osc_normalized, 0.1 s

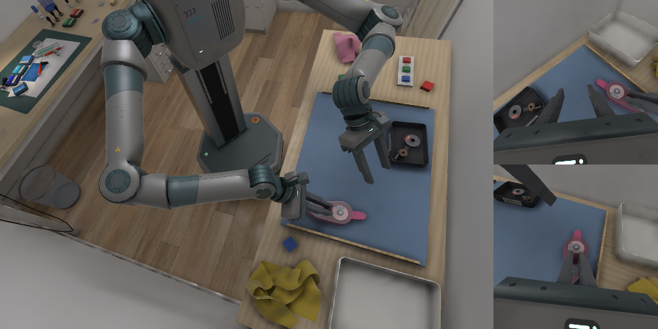R 745 -60 58, 50 51 -70, 72 -70 0, 13. L 762 104 127, 60 1 -80, 2 -100 0, 59. Base. Camera 852 -302 854, -43 16 -89, 59 80 -14

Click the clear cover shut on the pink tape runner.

[-0.001, -0.001, 0.007, 0.000, 0.000, 0.000, 1.00, 0.000, 0.000, 0.000, 0.000, 0.000, 0.000, 0.08, 0.000, 0.000, 0.000]
